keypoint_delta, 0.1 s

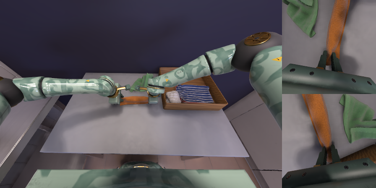R 61 498 353, -3 94 34, -1 -34 94, 15. L -125 498 351, 17 93 33, 0 34 -94, 16. Base. Head 0 52. Camera 1338, 0 79 62, 100 0 0

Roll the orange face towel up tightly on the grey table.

R499509474501489536501484524 L500510473500488536500483524 B500500500 E501500
